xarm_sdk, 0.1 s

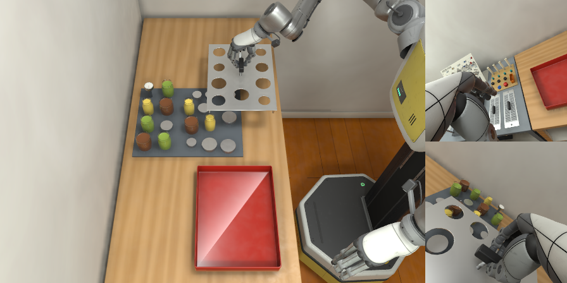R 586 -349 195, 0 0 -100, 100 -5 0, 13, tips 16 36 134, 25 65 135, 6 65 135, -11 47 60. L 384 448 363, 0 0 -100, -95 -30 0, 104, tips 9 10 133, 25 -112 135, 6 -113 135, -11 -113 131. Base. Camera 738 714 1268, -2 -55 -83, -100 4 0
right.set_servo_cartesian([585.8, -349.4, 194.5, 179.9, -0.1, 87.4])
right.set_gripper_position(107)
right.move_thumb(16.2, 36.1, 133.7)
right.move_index(25.5, 65.4, 135.0)
right.move_middle(6.5, 65.3, 135.0)
right.move_ring(-10.7, 46.6, 60.4)
left.set_servo_cartesian([384.1, 447.8, 362.6, 179.9, 0.0, -72.7])
left.set_gripper_position(850)
left.move_thumb(8.8, 9.9, 133.1)
left.move_index(24.9, -112.5, 134.8)
left.move_middle(6.5, -112.6, 135.3)
left.move_ring(-11.4, -113.2, 131.3)
base.move(0.0, 0.0, 0.0)

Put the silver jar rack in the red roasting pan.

right.set_servo_cartesian([590.2, -296.5, 196.6, 180.0, -0.2, 87.6])
right.set_gripper_position(3)
right.move_thumb(17.2, 52.1, 127.7)
right.move_index(24.0, 56.3, 132.0)
right.move_middle(6.8, 58.0, 131.6)
right.move_ring(-10.7, 46.7, 60.4)
left.set_servo_cartesian([383.8, 447.9, 362.3, 179.9, -0.1, -72.7])
